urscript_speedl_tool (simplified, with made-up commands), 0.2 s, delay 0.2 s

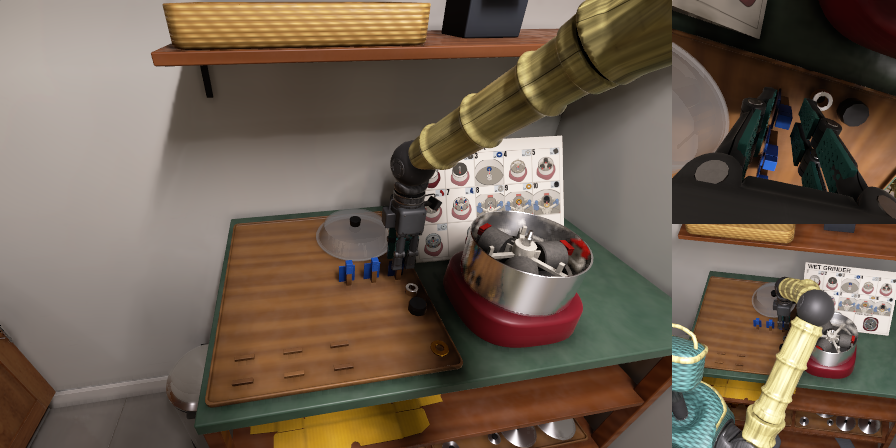R 149 491 589, 0 100 0, 14 0 -99, 29. Base. Head 8 34. Camera 566, 0 56 83, 100 0 0

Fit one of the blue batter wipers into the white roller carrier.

speedl(in_tool([0.001, -0.001, 0.002, 0.00, 0.00, 0.00]), a=5)
rq_move(255)
set_base([0.000, 0.000, 0.00])
set_head([0.00, 0.00])
